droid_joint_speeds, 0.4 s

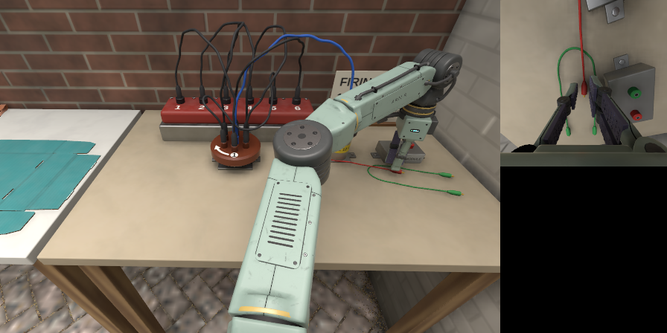R joints 5 100 81 53 -95 -101 46, 780 -363 890, -2 -5 -100, 96 -28 0, 20. Torso joints 569. Base. Camera 241 5 1308, 76 4 -64, 6 -100 0

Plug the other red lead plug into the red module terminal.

[-0.05, -0.02, 0.06, 0.10, -0.03, 0.07, -0.04, 0.84, 0.000, 0.000, 0.000, 0.000]
